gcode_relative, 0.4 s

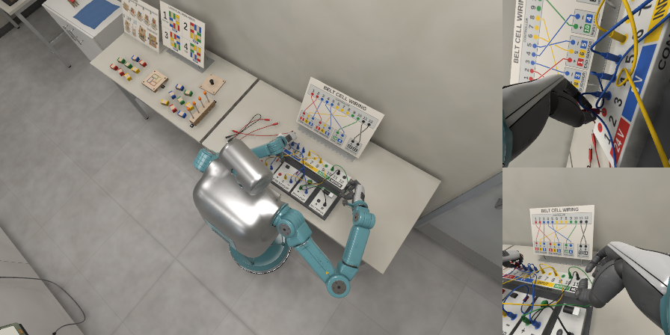R 376 -323 1061, 6 71 -70, 100 -9 0, 9, tips 17 30 106, 18 64 108, 7 44 75. L 499 95 915, 26 43 -87, -93 36 -10, 1, tips 15 -36 125, 16 -59 126, 7 -45 64. Base. Camera -136 -397 2387, 23 34 -91, 62 -77 -13

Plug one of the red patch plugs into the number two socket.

T1 G91 G1 X0.0 Y0.0 Z0.0 A0.0 B0.0 C0.0 S8.6
T2 G91 G1 X-0.4 Y0.2 Z-3.2 A0.0 B0.0 C0.0 S0.0
